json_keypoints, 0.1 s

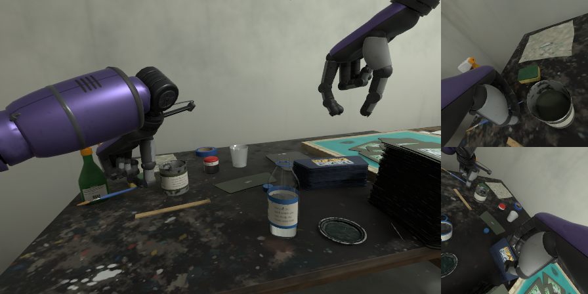R 968 -57 265, -1 0 -100, 30 95 -1, 50, tips 26 44 218, 41 120 220, 11 120 219, -17 70 116, -37 68 105. L 650 488 46, 0 0 -100, 10 -100 0, 0, tips 29 -74 196, 32 -94 197, 11 -76 120, -17 -72 108, -38 -70 97. Camera 261 -113 338, 79 56 -26, 56 -82 -6
{"right": {"points": [969.1, -56.1, 384.9, 957.5, -89.8, 265.2, 978.7, -23.5, 264.7], "thumb": [26.2, 44.2, 217.6], "index": [41.4, 120.0, 219.7], "middle": [11.4, 120.0, 219.2], "ring": [-16.9, 70.1, 116.2], "little": [-37.1, 68.0, 104.7]}, "left": {"points": [649.8, 488.8, 166.1, 650.8, 478.5, 46.1, 648.8, 498.4, 46.1], "thumb": [29.5, -73.9, 195.5], "index": [32.1, -94.0, 197.1], "middle": [11.3, -76.2, 120.4], "ring": [-17.4, -72.1, 107.6], "little": [-37.5, -69.8, 97.2]}}

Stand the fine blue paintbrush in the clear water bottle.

{"right": {"points": [969.3, -56.4, 385.1, 957.8, -90.3, 265.3, 979.1, -23.5, 264.8], "thumb": [26.1, 44.2, 217.6], "index": [41.4, 120.4, 220.3], "ring": [-17.0, 70.2, 116.1], "little": [-36.6, 67.9, 104.8]}, "left": {"points": [640.7, 487.5, 195.9, 650.2, 477.9, 76.2, 649.7, 497.8, 76.2], "thumb": [29.9, -76.1, 194.3], "index": [32.7, -91.7, 196.0], "middle": [11.1, -76.5, 120.8], "ring": [-17.5, -72.1, 107.7], "little": [-36.8, -70.3, 97.5]}}
